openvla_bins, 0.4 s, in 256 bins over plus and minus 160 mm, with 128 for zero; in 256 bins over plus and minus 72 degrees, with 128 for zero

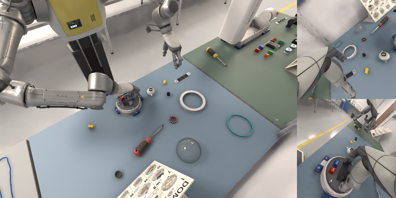R -112 -3 807, 3 59 81, 83 -47 31, 82, tips 11 2 134, 26 100 135, 7 100 135, -11 43 71. L 122 -219 846, 4 58 81, -59 -64 49, 104, tips 9 10 133, 25 -112 135, 6 -108 135, -11 -44 71. Base. Camera 705, -4 -59 -81

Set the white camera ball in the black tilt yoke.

127 122 119 128 128 128 201 128 128 128 128 128 128 128 128 128 128 128 128 128 128 128 128 128 128 219 129 120 129 128 135 128 128 139 128 128 128 128 128 128 128
